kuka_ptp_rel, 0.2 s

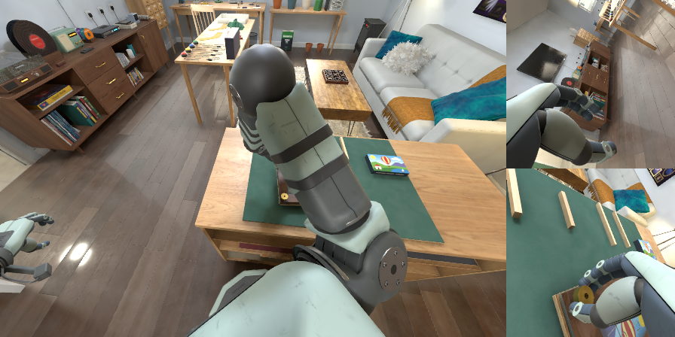R joints 133 -7 -12 118 25 -16 85, 414 -379 58, 0 -1 -100, -9 -100 1, 19, tips 13 23 104, 20 54 105, 5 55 105, -8 36 47. L joints 161 61 2 124 10 25 -71, 524 330 155, 41 10 -91, -89 27 -37, 39, tips 12 -13 105, 20 -65 105, 5 -65 105, -8 -34 55. Torso joints 675. Base. Head -34 52. Camera 116 -39 601, 51 -34 -79, -56 -83 0

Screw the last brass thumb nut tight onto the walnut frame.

R: PTP_REL {A1 -3.12, A2 3.52, A3 1.48, A4 -10.07, A5 4.12, A6 -18.56, A7 13.44}
R: GRIP(4.1)
L: PTP_REL {A1 0.04, A2 0.04, A3 -0.05, A4 0.00, A5 -0.01, A6 -0.01, A7 -0.04}
L: GRIP(39.9)
